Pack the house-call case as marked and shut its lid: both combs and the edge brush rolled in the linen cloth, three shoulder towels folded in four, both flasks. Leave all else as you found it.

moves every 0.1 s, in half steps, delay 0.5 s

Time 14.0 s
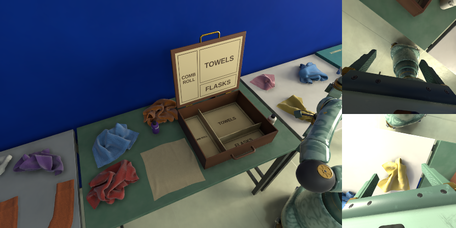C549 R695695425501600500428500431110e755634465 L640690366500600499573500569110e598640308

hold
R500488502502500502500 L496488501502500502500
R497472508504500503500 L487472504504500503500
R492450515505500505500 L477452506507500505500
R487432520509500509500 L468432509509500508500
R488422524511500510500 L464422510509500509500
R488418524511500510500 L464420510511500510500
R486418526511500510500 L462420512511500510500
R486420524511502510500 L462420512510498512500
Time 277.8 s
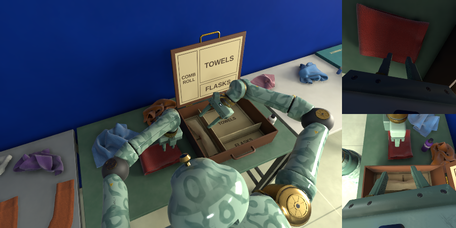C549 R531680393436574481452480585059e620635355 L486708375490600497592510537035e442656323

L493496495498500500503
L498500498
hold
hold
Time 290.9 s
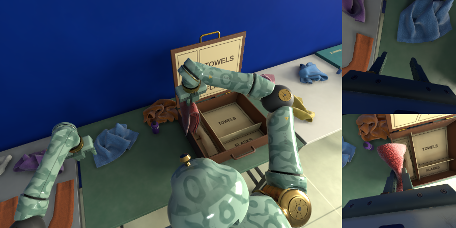C549 R516651398504596528593486534014e582613361 L400685355492598519593500537059e390653277

R559500536
R559500536
R559500536
R559502534
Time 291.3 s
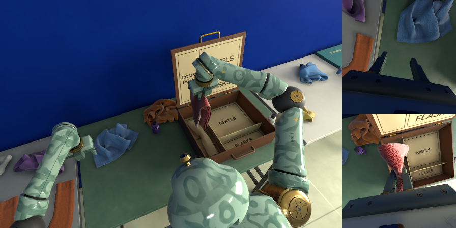C549 R529651406504596529593486534014e591614360 L400685355492598519593500537059e390653277

R557502533
R554500531
R554502529
R554506529498500498500
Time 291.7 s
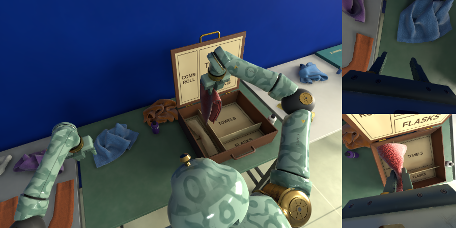C549 R542651414504596529593486534014e598616359 L400685355492598519593500537059e390653277

R554510527496500497500
R552514527497502495500
R554516527497502495500
R552520527495500495500
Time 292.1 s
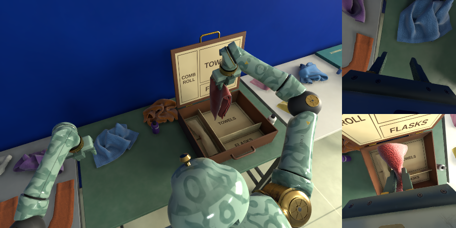C549 R554652421504596528593486534014e603618358 L400685355492598519593500537059e390653277

R551524524494500497500
R547524522497500495500
R546524519497500495500
R540526516497500495500
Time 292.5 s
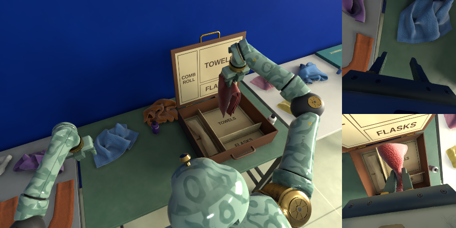C549 R566654427506596526593485534014e606620358 L400685355492598519593500537059e390653277

R534526516494500497500
R526524512494500497500
R523524510494500497500
R519526507494500497500
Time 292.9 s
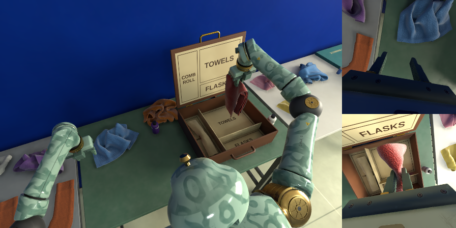C549 R577660433508597522593484534014e606622359 L400685355492598519593500537059e390653277

R517526505494500497500
R512522504494500497500
R506516501
hold
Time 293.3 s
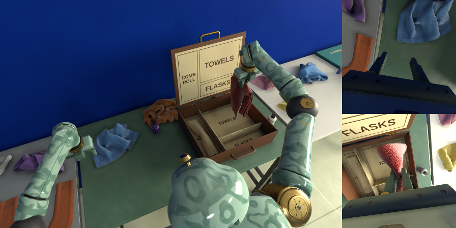C549 R584665437511598518592483535014e605625360 L400685355492598519593500537059e390653277

R502500498
hold
hold
hold
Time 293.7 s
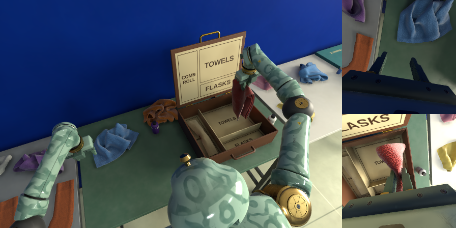C549 R588671438513598514592483536014e603627362 L400685355492598519593500537059e390653277

hold
hold
hold
hold
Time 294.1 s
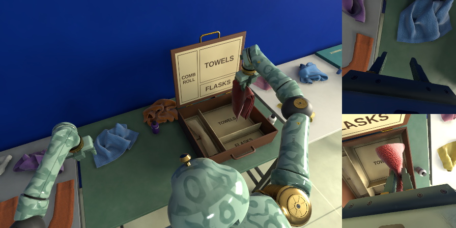C549 R588672438513598513592483536014e603628362 L400684355492598519593500537059e390653277

hold
hold
hold
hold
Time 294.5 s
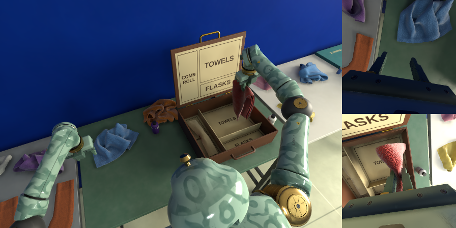C549 R588672438513598513592483536014e603628362 L400685355492598519593500537059e390653277

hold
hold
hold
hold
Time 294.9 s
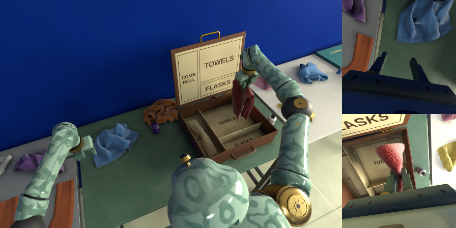C549 R588672438513598513592483536014e603628362 L400685355492598519593500537059e390653277

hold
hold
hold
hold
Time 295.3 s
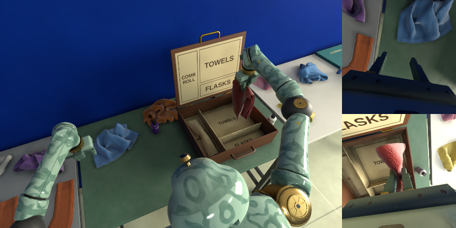C549 R588672438513598513592483536014e603628362 L400685355492598519593500537059e390653277

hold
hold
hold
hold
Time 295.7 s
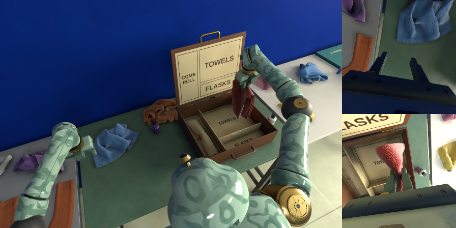C549 R588672438513598513592483536014e603628362 L400685355492598519593500537059e390653277

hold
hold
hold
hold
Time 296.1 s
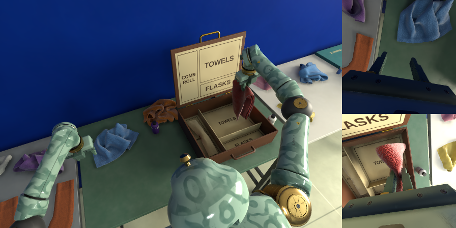C549 R588672438513598513592483536014e603628362 L400685355492598519593500537059e390653277

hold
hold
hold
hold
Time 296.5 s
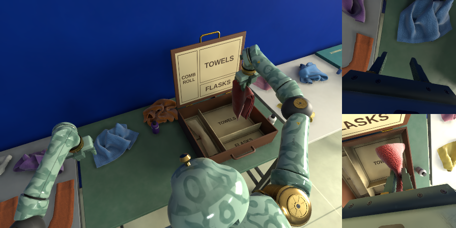C549 R588672438513598513592483536014e603628362 L400685355492598519593500537059e390653277

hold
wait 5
R508500501498500500500
R516502503
R522506503
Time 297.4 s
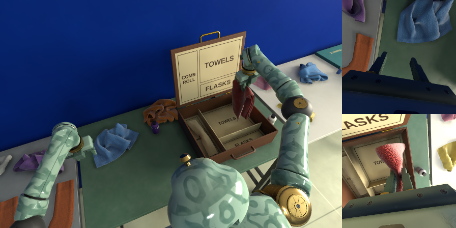C549 R588672438513598513592483536014e603628362 L400685355492598519593500537059e390653277

R526506504
R526508504
R522508503500500498500
R517508505498500498500
R512510502
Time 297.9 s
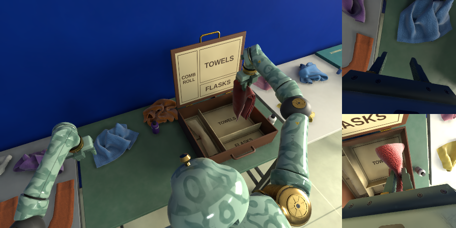C549 R590673439513598512592483536014e602628363 L400685355492598519593500537059e390653277

R506512501
R504510499500500498500
R500510498
R496512497503500496500
